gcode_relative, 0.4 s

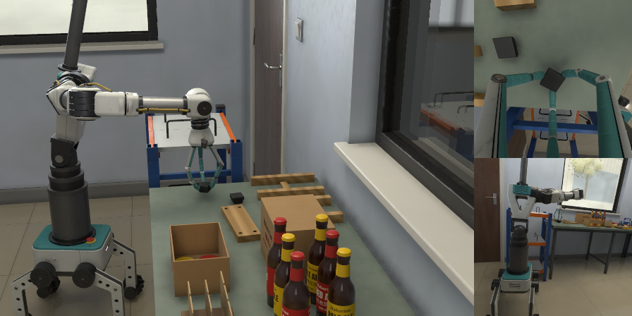R 612 -418 806, 4 -1 -100, -96 29 -4, 40, tips 0 -25 198, 24 13 199, -24 13 199. Base. Camera 810 -2407 1620, -4 94 -34, 100 4 -1

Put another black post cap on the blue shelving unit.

G91 G1 X31.0 Y55.5 Z63.9 A-4.7 B-10.0 C8.8 S24.7
M100 (index) -0.9 1.0 -0.1
